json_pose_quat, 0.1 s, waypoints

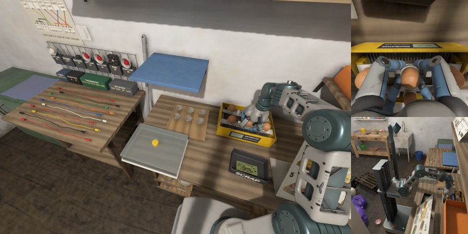R 605 -53 941, 12 2 -99, 70 71 10, 38, tips 0 -26 156, 28 0 156, 0 31 157, -29 0 156. Base. Head 18 48. Camera 15 187 1548, 64 21 -74, 31 -95 0
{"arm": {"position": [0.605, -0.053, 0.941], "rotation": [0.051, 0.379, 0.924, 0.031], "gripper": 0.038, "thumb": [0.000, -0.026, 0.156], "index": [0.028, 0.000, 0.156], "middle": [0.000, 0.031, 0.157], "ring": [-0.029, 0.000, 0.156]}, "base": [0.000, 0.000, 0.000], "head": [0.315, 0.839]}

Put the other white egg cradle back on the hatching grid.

{"arm": {"position": [0.608, -0.053, 0.931], "rotation": [-0.005, 0.380, 0.925, 0.009], "gripper": 0.023, "thumb": [0.000, -0.016, 0.152], "index": [0.009, -0.004, 0.147], "middle": [0.000, 0.009, 0.148], "ring": [-0.009, -0.004, 0.147]}, "head": [0.312, 0.838]}
